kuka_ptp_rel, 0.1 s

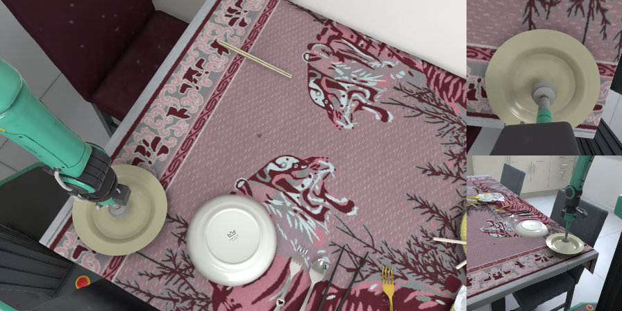R joints 79 28 50 89 1 13 -1, 127 -331 794, 0 0 -100, -98 -21 0, 40. Torso joints 791. Camera 30 -596 1665, 35 10 -93, 45 -89 7

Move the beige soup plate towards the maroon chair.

PTP_REL {A1 0.00, A2 1.94, A3 0.21, A4 -1.44, A5 0.03, A6 -0.72, A7 -0.03}
